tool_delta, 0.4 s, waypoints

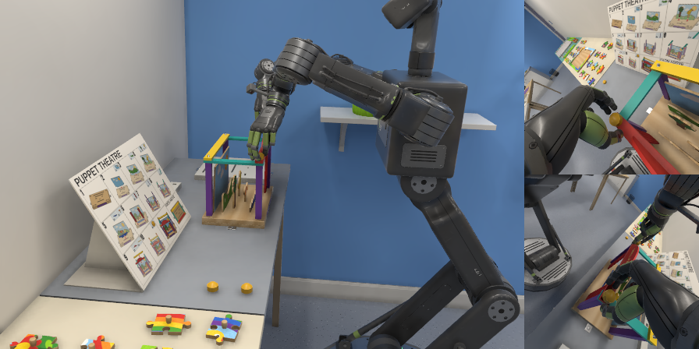R 37 385 1576, 1 100 0, 5 0 -100, 37, tips 15 21 124, 24 73 125, 6 73 125, -10 40 66, -22 39 59. L 5 385 1309, -1 100 0, 48 1 88, 38, tips 15 -20 124, 24 -73 126, 7 -73 126, -10 -40 66, -22 -39 59. Base. Camera 1413, 1 32 95, 100 -2 0

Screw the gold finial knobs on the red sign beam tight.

R499499501500500500499t500500500i500499500m500499500r500500500l500501499 L501500500500500500498t500498500i499502500m500502500r500500500l501500499 B500499500
